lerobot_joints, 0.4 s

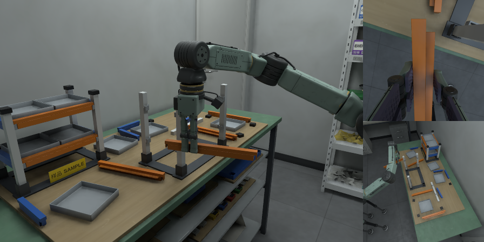R joints -3 113 -86 76 112 -99 64, 638 398 168, 1 0 -100, 31 -95 0, 26. Torso joints 614. Base. Camera 245 959 461, 58 -76 -31, -80 -60 -1
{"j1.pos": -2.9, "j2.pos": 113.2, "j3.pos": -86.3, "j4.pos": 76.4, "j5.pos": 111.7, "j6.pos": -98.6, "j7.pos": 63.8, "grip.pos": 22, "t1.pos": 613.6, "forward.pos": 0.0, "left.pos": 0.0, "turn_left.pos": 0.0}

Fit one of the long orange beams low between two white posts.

{"j1.pos": 3.0, "j2.pos": 112.5, "j3.pos": -81.6, "j4.pos": 83.2, "j5.pos": 111.8, "j6.pos": -100.2, "j7.pos": 47.9, "grip.pos": 14, "t1.pos": 614.0, "forward.pos": 0.1, "left.pos": -0.1, "turn_left.pos": 0.0}
